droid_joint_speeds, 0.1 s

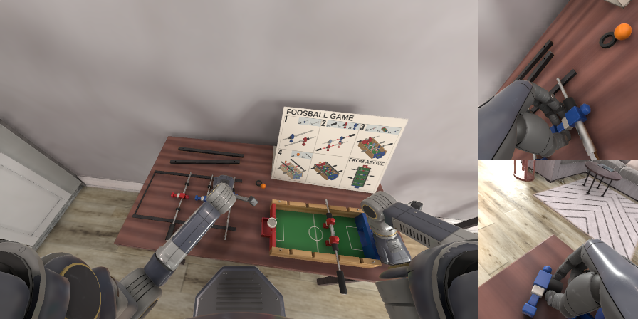R joints 86 70 -129 89 53 -92 -165, 224 -517 15, 9 -33 -94, -97 -24 0, 6, tips 16 31 125, 16 59 125, 6 44 71, -10 40 63, -21 40 56. L joints 30 8 -69 93 -20 -69 33, 446 56 17, 3 17 -99, -99 13 -1, 14, tips 15 -32 125, 24 -62 126, 6 -61 126, -10 -40 66, -22 -39 59. Torso joints 648. Base. Head 0 53. Camera 107 -1 701, 60 0 -80, 0 -100 0

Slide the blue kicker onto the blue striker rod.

[0.00, 0.00, 0.00, 0.00, 0.00, 0.00, 0.00, 1.00, 0.000, 0.000, 0.000, 0.000, 0.000, 0.000, 0.000, 0.000, 0.000, 0.000, 0.000, 0.000, 0.000, 0.000, 0.000, 0.00, 0.00, 0.00, 0.00, 0.00, 0.00, 0.00, 1.00, -0.001, 0.022, 0.000, 0.001, 0.035, 0.001, 0.000, -0.026, 0.002, 0.000, 0.000, 0.000, 0.000, 0.000, 0.000, 0.000, 0.000, 0.000, 0.00, 0.00, 0.00]
